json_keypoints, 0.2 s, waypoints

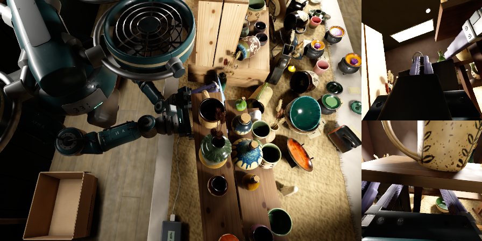R 376 341 234, 40 92 -1, 92 -40 -1, 80. L 272 383 234, 41 68 61, 90 -40 -16, 9. Camera 568 104 863, -36 18 -91, 50 86 -3
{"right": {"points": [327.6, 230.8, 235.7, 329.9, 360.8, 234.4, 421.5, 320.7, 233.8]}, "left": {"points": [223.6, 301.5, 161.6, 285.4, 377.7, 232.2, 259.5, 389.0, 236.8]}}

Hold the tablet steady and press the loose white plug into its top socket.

{"right": {"points": [327.7, 231.1, 236.4, 330.1, 361.1, 234.5, 421.7, 320.9, 234.3]}, "left": {"points": [222.5, 301.9, 160.5, 284.0, 378.7, 230.4, 261.3, 389.0, 234.5]}}
